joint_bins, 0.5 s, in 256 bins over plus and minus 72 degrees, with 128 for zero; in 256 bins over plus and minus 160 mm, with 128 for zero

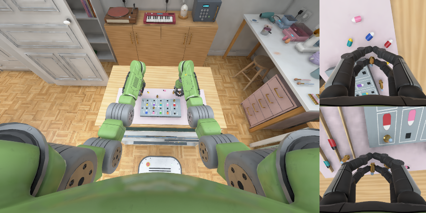R joints -6 27 26 45 139 119 61, 618 -142 64, 0 0 -100, 9 100 0, 0, tips 18 -6 146, 18 7 146, -18 11 146, -18 -13 146. L joints -6 19 44 29 137 110 -48, 620 172 67, 5 13 -99, 95 -32 0, 0, tips 18 6 146, 18 -7 146, -18 -14 147, -18 10 147. Torso joints 777. Base. Camera 102 1 785, 48 1 -88, 2 -100 0

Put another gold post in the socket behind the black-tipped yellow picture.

124 113 139 143 127 134 126 0 128 128 128 128 128 128 128 128 128 128 128 128 129 117 132 145 130 143 182 0 128 128 128 128 128 128 128 128 128 128 128 128 128 128 128 128
